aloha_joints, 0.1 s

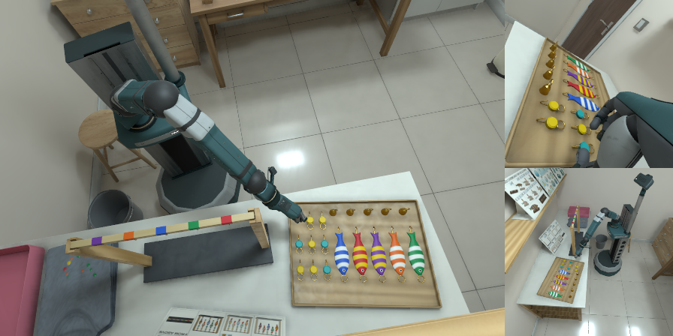R joints -35 49 88 1 -2, 612 400 894, 9 4 -100, 80 59 9, 20, tips 17 22 107, 17 71 108, 6 43 75. Torso joints 648. Base. Camera 830 275 1908, -41 5 -91, 35 93 -10
[-0.606, 0.856, 1.537, 0.010, -0.032, 0.21, 0.017, 0.022, 0.107, 0.017, 0.071, 0.108, 0.006, 0.043, 0.075, 0.648, 0.000, 0.000, 0.000]

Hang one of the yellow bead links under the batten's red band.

[-0.648, 0.993, 1.287, 0.176, -0.050, 0.21, 0.017, 0.022, 0.107, 0.017, 0.072, 0.108, 0.006, 0.043, 0.075, 0.648, 0.000, 0.000, 0.000]
